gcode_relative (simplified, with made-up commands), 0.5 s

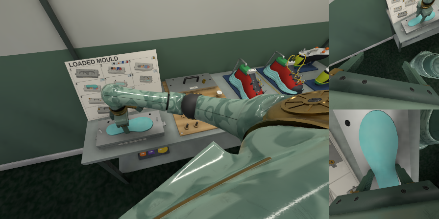R 484 -98 42, 0 0 -100, -92 40 0, 61. L 364 324 399, 53 -20 -83, -77 -53 -36, 110. Base. Head -37 52. Camera 108 -45 590, 49 -37 -79, -60 -80 0

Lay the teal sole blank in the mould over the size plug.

T1 G91 G1 X0.2 Y0.4 Z2.4 A0.2 B0.3 C0.1 S76.3
